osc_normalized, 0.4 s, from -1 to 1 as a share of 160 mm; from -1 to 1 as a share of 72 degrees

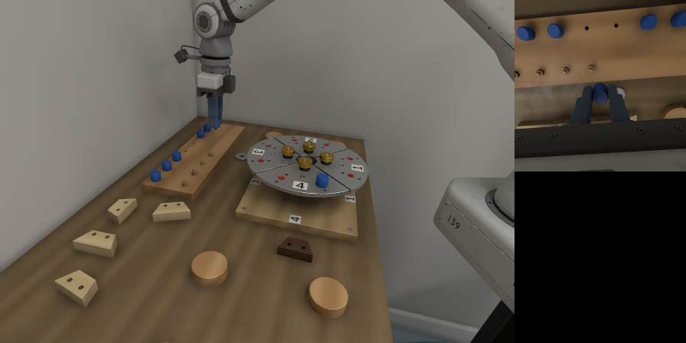R 602 -379 111, 1 0 -100, -32 -95 0, 20. Base. Camera 575 338 388, -10 -86 -51, -99 9 6

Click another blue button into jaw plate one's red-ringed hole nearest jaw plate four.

[-0.444, 0.396, 0.176, 0.000, 0.000, 0.000, 0.99, 0.000, 0.000, 0.000]
